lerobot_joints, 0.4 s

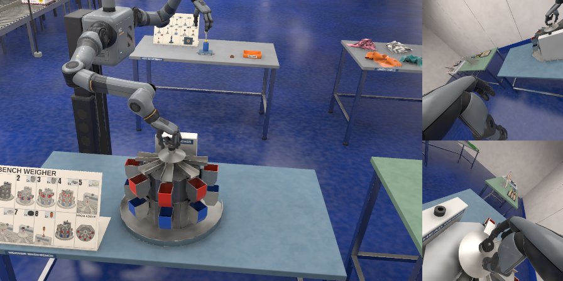R joints 4 76 -1 80 88 -55 -21, 536 -605 1055, 1 -1 -100, 99 15 1, 22, tips 18 22 124, 26 77 125, 6 44 75, -13 40 67. L joints 21 72 17 131 90 -94 17, 466 286 1312, 1 1 -100, -86 51 0, 69, tips 17 -4 124, 27 -89 125, 6 -89 125, -13 -40 67. Torso joints 792. Base. Camera 917 -1874 1865, -14 85 -51, 98 19 5
{"right_j1.pos": 3.8, "right_j2.pos": 75.6, "right_j3.pos": -1.0, "right_j4.pos": 79.9, "right_j5.pos": 87.8, "right_j6.pos": -54.5, "right_j7.pos": -21.1, "right_grip.pos": 23, "right_thumb_x.pos": 17.7, "right_thumb_y.pos": 22.4, "right_thumb_z.pos": 123.6, "right_index_x.pos": 26.3, "right_index_y.pos": 77.4, "right_index_z.pos": 125.5, "right_middle_x.pos": 5.6, "right_middle_y.pos": 43.5, "right_middle_z.pos": 75.2, "right_ring_x.pos": -13.1, "right_ring_y.pos": 40.4, "right_ring_z.pos": 67.0, "left_j1.pos": 21.5, "left_j2.pos": 72.4, "left_j3.pos": 16.8, "left_j4.pos": 130.7, "left_j5.pos": 90.1, "left_j6.pos": -93.8, "left_j7.pos": 16.8, "left_grip.pos": 72, "left_thumb_x.pos": 17.0, "left_thumb_y.pos": -3.6, "left_thumb_z.pos": 123.7, "left_index_x.pos": 27.4, "left_index_y.pos": -89.2, "left_index_z.pos": 124.9, "left_middle_x.pos": 5.6, "left_middle_y.pos": -89.2, "left_middle_z.pos": 124.6, "left_ring_x.pos": -13.1, "left_ring_y.pos": -40.5, "left_ring_z.pos": 66.7, "t1.pos": 791.6, "forward.pos": 0.0, "left.pos": 0.0, "turn_left.pos": 0.0}

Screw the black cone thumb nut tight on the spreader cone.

{"right_j1.pos": 6.0, "right_j2.pos": 75.7, "right_j3.pos": -3.4, "right_j4.pos": 80.6, "right_j5.pos": 86.3, "right_j6.pos": -54.2, "right_j7.pos": -18.5, "right_grip.pos": 19, "right_thumb_x.pos": 17.6, "right_thumb_y.pos": 22.3, "right_thumb_z.pos": 123.8, "right_index_x.pos": 26.1, "right_index_y.pos": 69.9, "right_index_z.pos": 125.3, "right_middle_x.pos": 5.6, "right_middle_y.pos": 43.5, "right_middle_z.pos": 74.4, "right_ring_x.pos": -13.1, "right_ring_y.pos": 40.4, "right_ring_z.pos": 67.1, "left_j1.pos": 21.4, "left_j2.pos": 72.4, "left_j3.pos": 17.1, "left_j4.pos": 131.0, "left_j5.pos": 90.2, "left_j6.pos": -93.8, "left_j7.pos": 17.1, "left_grip.pos": 72, "left_thumb_x.pos": 17.1, "left_thumb_y.pos": -3.7, "left_thumb_z.pos": 123.6, "left_index_x.pos": 27.6, "left_index_y.pos": -88.9, "left_index_z.pos": 124.8, "left_middle_x.pos": 5.6, "left_middle_y.pos": -88.9, "left_middle_z.pos": 124.6, "left_ring_x.pos": -13.2, "left_ring_y.pos": -40.4, "left_ring_z.pos": 66.8, "t1.pos": 791.3, "forward.pos": 0.1, "left.pos": 0.0, "turn_left.pos": -0.3}
